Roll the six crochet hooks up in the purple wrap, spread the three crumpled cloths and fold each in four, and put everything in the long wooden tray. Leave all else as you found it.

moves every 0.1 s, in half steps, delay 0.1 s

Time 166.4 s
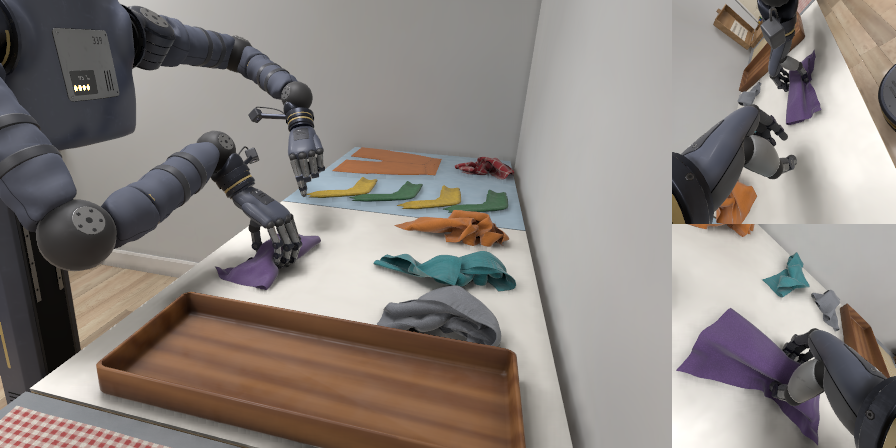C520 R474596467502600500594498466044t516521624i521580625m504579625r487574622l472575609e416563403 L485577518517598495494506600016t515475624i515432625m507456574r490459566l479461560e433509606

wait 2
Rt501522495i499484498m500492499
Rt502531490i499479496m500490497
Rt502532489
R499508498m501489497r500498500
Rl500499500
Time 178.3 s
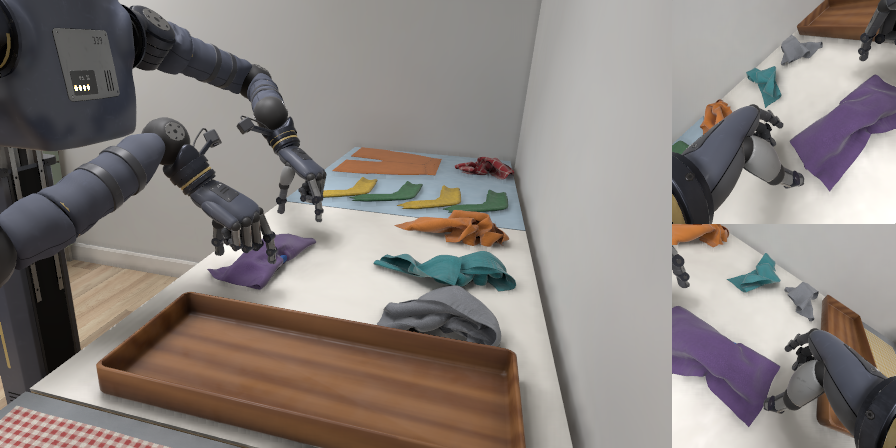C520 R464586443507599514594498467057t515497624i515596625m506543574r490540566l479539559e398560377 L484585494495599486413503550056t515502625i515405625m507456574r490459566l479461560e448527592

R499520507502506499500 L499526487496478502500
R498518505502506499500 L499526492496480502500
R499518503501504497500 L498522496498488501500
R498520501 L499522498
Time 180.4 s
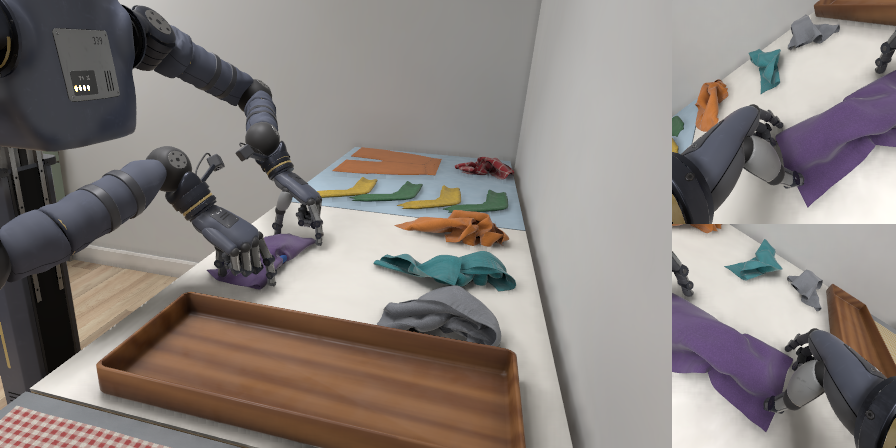C520 R464596445509598515593497463057t515497624i515596625m506543574r490540566l479539559e395563378 L484596492496599483407503538056t515502625i515405625m507456574r490459566l479461560e447535588

R500500500502500504500i500497500 L500502500501500502500t500496501i500505501r500500499l500500499
R502500499502500504500t500507501i500493501m500500499r500500499 L499502498500500504500t500498500i500502500r500501500
R503502501t500502500i500499500m500500501r500500499 L499500498500500504500t500497500i500504500
R501502502501500502500m500500501r499500500 L500500500501500502500t500492500i500508500m500500498r500500498l501499498
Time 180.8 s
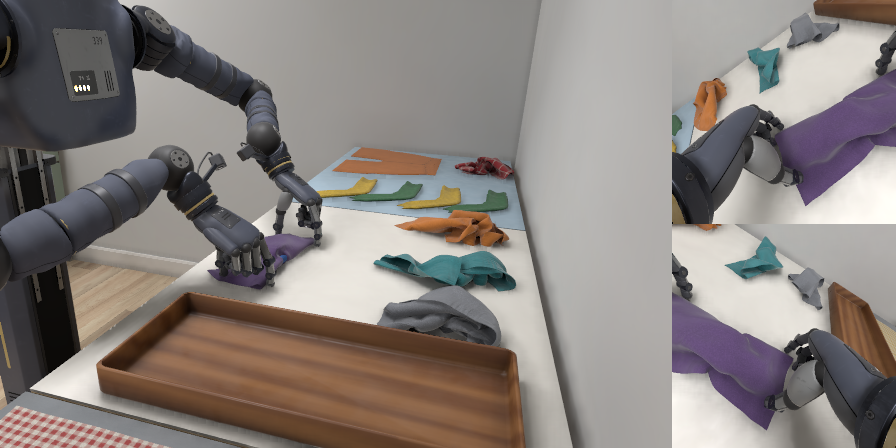C520 R465596445507598516593499463050t515502625i515591626m506543574r490540566l479539559e395563378 L483596492494598483407500538052t515499625i515409625m507456574r490460566l478461559e448535588

R498500501m500500501r500500501 L500500500t500501500i500501500m499500500r499500500l501500500
Lt500502500i500497500m500500501l500500501
Rt500501500i500498500 Lt500503500i500499500r500500501
Rt500506501i500493501m500500499r500500499 Lt500495500i500507500m501500500
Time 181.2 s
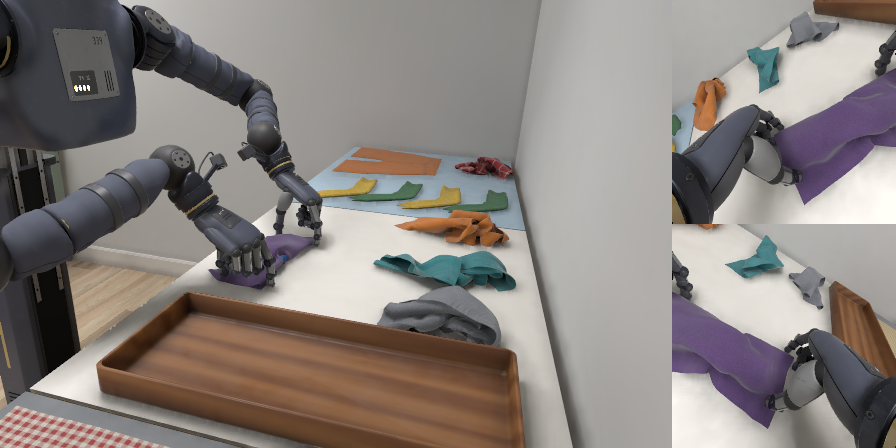C520 R464596445506598516593500463052t515501624i515592625m506543575r490540566l479539559e395563378 L483596492494598484407500538050t515498625i515411626m506456574r490460566l478461559e448535588

Rt500502500i500498500r500500499 Lt501489500i501513500m500500497r500499498l501499498
Rt500507500i500494500 Lt500500499i500499500m499500500r500500501l501500500
Rt500499500i500501500 Lt500500499i500502500
Lt500495499i500507499m500500499r500500499l500500499
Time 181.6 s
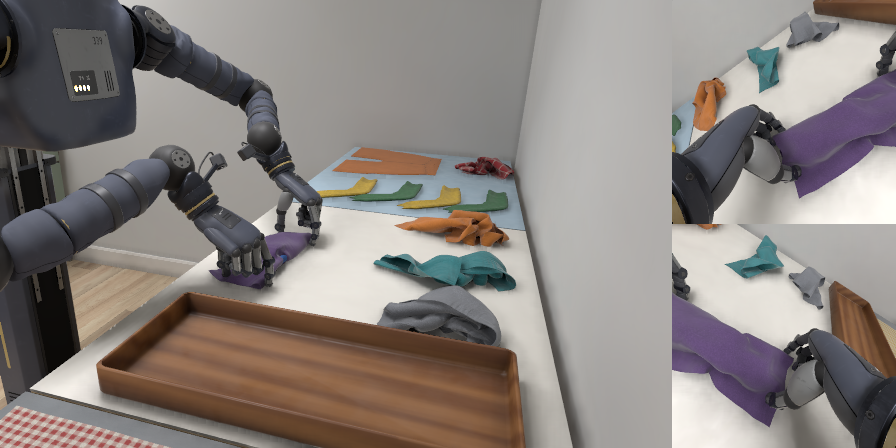C520 R464596445506598516593500463046t515505625i515588626m506543574r490540566l479539559e395563378 L483596492494598484407500538043t515494624i515416626m506456574r490460566l479461559e448535588

Lt500492500m501500497r500500497l500500497
Lt500495500i500506499
Rt500503500i500497500 Lt500497500i500503500m500500498r500500498
L499500498t500500501i500498500
Rt500509500i500491500m500500498r500500498l500501498 Lt500503500i500493501m500500502r500500502l500500502
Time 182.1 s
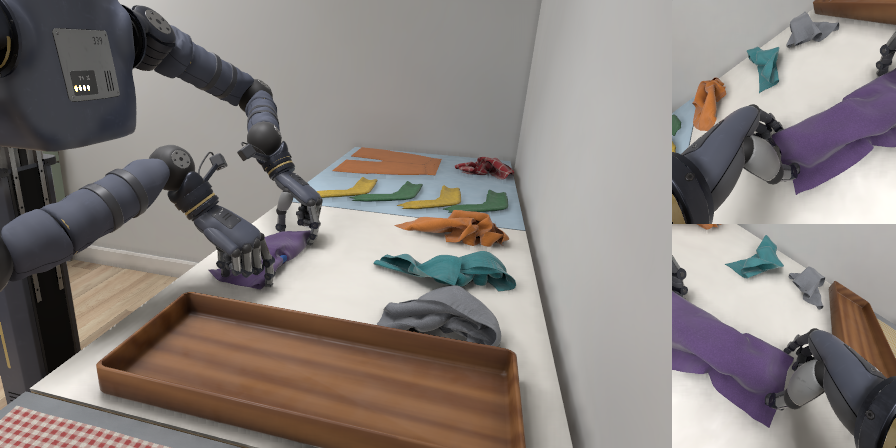C520 R464596445506598516593500463045t516505625i515588626m506543574r490540566l479539559e395563378 L483596491494598484407500538031t515487624i515425625m506456570r490460563l479461556e448535587

Rt500515500i500486500m500500497r500500497 Lt500505500i500489500m500500504l500500503
R499500503t500515499i500486499m500500497l501500497 L498500501l500500502
Rt500511499i500490499m500500497r500500497l501501498 Lt500503500r500500502l500500502
R500500500t500507499i500493499m500500497r500500497l501501498
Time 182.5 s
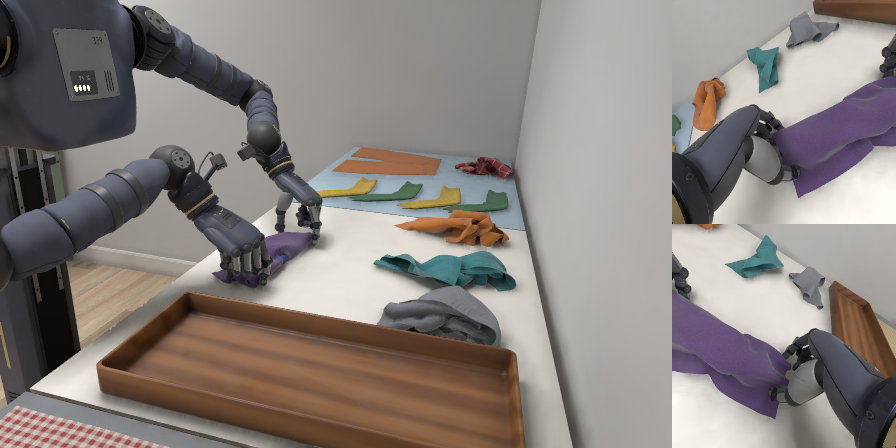C520 R464596445506598516593500463025t515519624i515574625m506543571r490540563l479539557e395563379 L483596491494598484407500538041t515491624i515415625m506456574r490460565l479461559e448536587

Rm500500497l500500498
Rt500502500i500498500r500500498l500500498 Lt500498500i500502501
Rt500497500i500503500m500500501r499500500l500499500 Lt500493500i500508501m500500499r500500499l501500499
R498500501t500491501i500510501m500500504r500500503l500500502 Lt501487499i501513499m500500497r500500497l501500497
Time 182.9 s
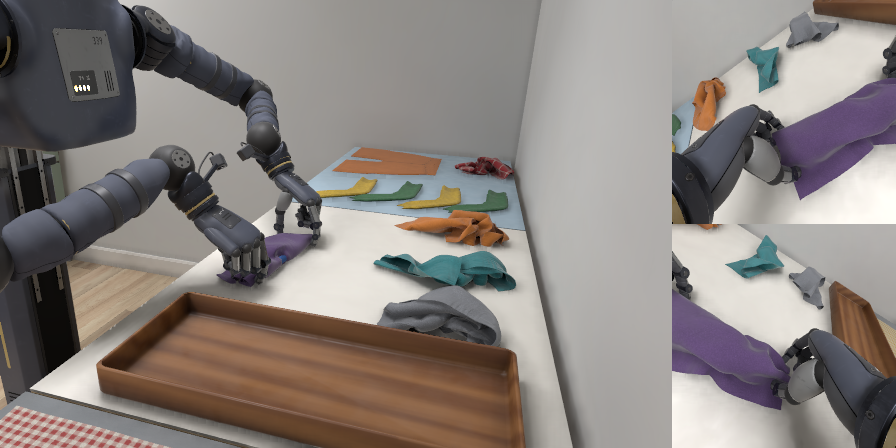C520 R464596445506598516593500463019t515523624i515570625m506543568r490540560l479540554e395563379 L483596491494598484407500538039t515490624i515417626m506456574r490460566l479461560e448536587

Rt500487501i500513501m500500506r500500504 Lt501485499i501515499
Ri500511500m500500505l500500502 Lt501488499m500500497r500500497l501500497
Rt500494500r500500502l500500502 Lm500500497r500500497l501500497
Rr500500502 Lt500497500m500500497r500500497
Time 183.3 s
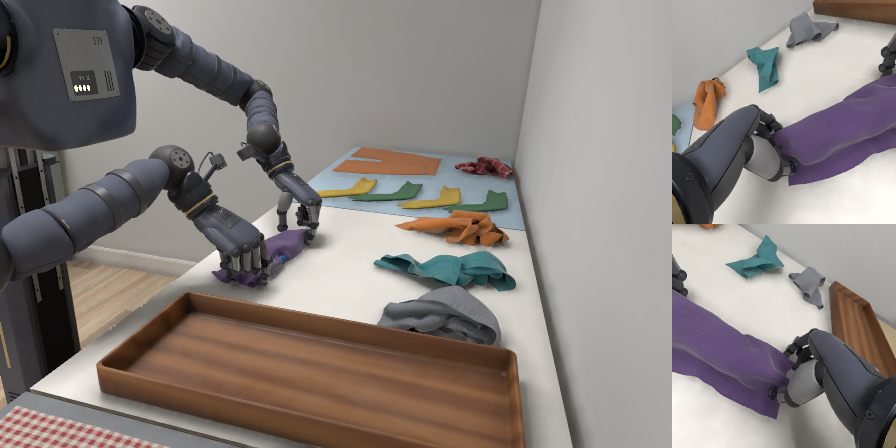C520 R464596445506598516593500463037t515511625i515583625m506543574r490540564l478540557e395563379 L483596491494598484407500538017t516476624i516431625m506456570r490460562l479461556e448535587

Rl500500502 Li499501500m500500497r500500497l500500498
Rt500502500i500499501 Lt499500500l500499499
Rt500507499i500494500m500500499 L499500498t499503500i499498500m500501500r500499501l500499501
Rt500503500i500497500m500501500 Lt499508501i499492501m500500502r500500502l500500502
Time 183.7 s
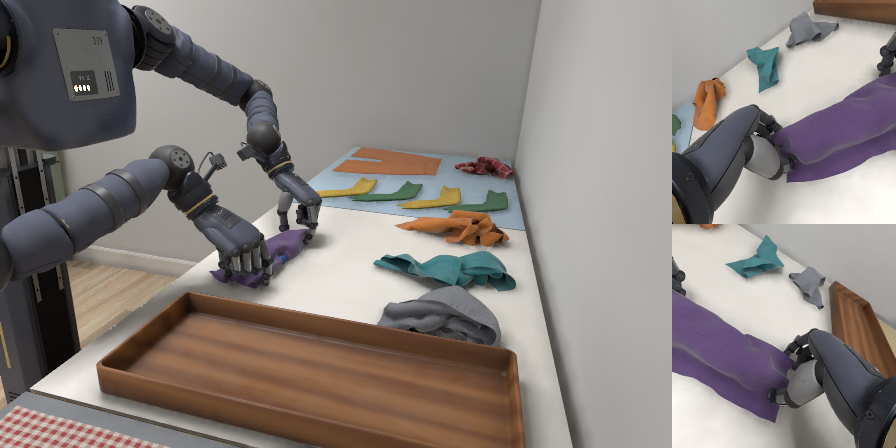C520 R464596445506598516593500463036t515512624i515582626m506543574r490540566l478540559e395563379 L483596491494598484407500538017t515475624i516432625m506456568r491460560l479460554e448536587

Rt500504500i500495500 Lt500510501i500489501m500499504r499499505l500501505
Rt500509499i500490499m500500497r500501498l501500498 L498500501t500509500i500491500m500500506
Ri500491499r500500497 Lt500505500i500495500r500499503
Rt500506499l501500497 Lr500500502
